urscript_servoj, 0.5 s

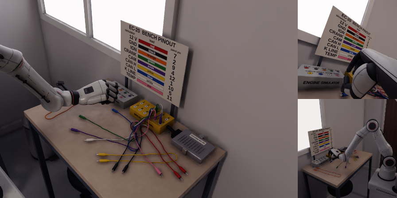R joints -18 22 127 65 -68 14, 727 63 78, 72 -8 -69, 58 -48 66, 4, tips 25 48 155, 25 86 157, 9 61 105, -14 57 93, -30 55 85. Torso joints 441. Base. Camera 55 -709 778, 64 52 -57, 66 -75 6
servoj([-0.3119, 0.3835, 2.2108, 1.1387, -1.1880, 0.2407])
rq_move(248)
set_thumb([0.025, 0.048, 0.155])
set_index([0.025, 0.086, 0.157])
set_middle([0.009, 0.061, 0.105])
set_ring([-0.014, 0.057, 0.093])
set_little([-0.030, 0.055, 0.085])
set_torso([0.441])
set_base([0.000, 0.000, 0.0000])

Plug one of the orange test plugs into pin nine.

servoj([-0.5394, 0.4796, 1.8715, 1.9739, -1.1899, 0.0649])
set_thumb([0.024, 0.048, 0.155])
set_middle([0.009, 0.062, 0.105])
set_ring([-0.014, 0.057, 0.094])
set_little([-0.030, 0.056, 0.084])
